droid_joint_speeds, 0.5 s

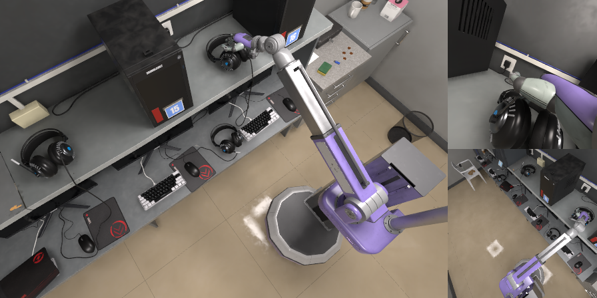R joints 91 115 284 23 -58 -4, 134 -858 670, 35 -33 -88, 7 -93 37, 0, tips 65 78 83, 21 74 124, 2 72 125, -12 106 119, -32 109 93. Torso joints 709. Camera 665 -177 1603, -22 -31 -92, -81 59 0

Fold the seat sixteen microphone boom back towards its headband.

[-0.08, -0.02, 0.060, -0.33, -0.15, 0.11, 1.00, 0.000, 0.000, 0.000, 0.000, 0.000, 0.000, 0.000, 0.000, 0.000, 0.000, 0.000, 0.000, 0.000, 0.000, 0.000, -0.001]
